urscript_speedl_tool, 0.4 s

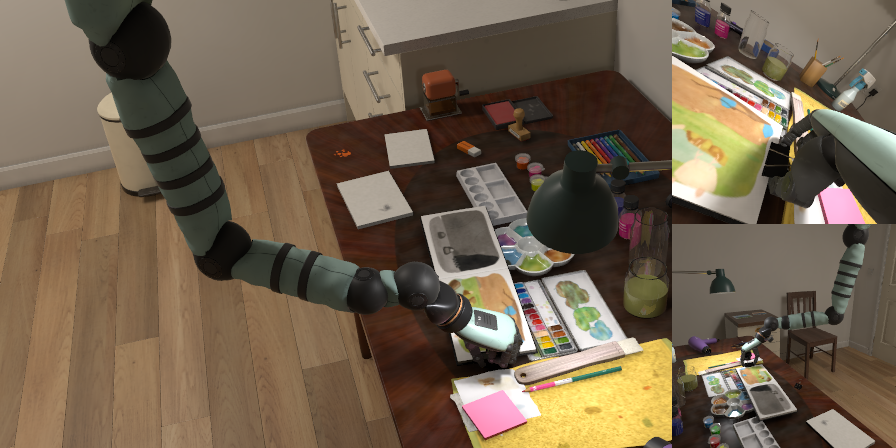R 133 1114 1121, 6 100 6, 100 -5 -4, 16, tips 16 24 123, 23 71 125, 5 39 73, -11 38 66, -28 40 50. Base. Camera 1130, -7 58 81, 99 13 0

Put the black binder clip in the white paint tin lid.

speedl(in_tool([-0.003, -0.006, 0.020, 0.06, 0.26, 0.01]), a=5)
rq_move(251)
set_thumb([0.000, 0.000, 0.000])
set_index([0.000, 0.000, 0.000])
set_middle([0.000, -0.002, 0.005])
set_ring([0.000, -0.003, 0.003])
set_little([0.000, 0.000, 0.000])
set_base([0.000, 0.000, 0.000])
